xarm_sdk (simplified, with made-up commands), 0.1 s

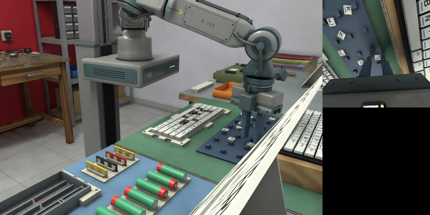R 617 -323 35, -1 2 -100, 92 -38 -1, 24. Base. Camera 711 -972 324, -45 83 -33, 88 48 1
arm.set_servo_cartesian([616.8, -323.2, 34.9, -179.4, -0.7, 67.4])
arm.set_gripper_position(185)
base.move(0.0, 0.0, 0.0)

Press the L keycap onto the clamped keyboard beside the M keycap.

arm.set_servo_cartesian([619.1, -324.3, 33.6, -179.9, -0.6, 68.3])
base.move(-0.1, 0.0, 0.0)
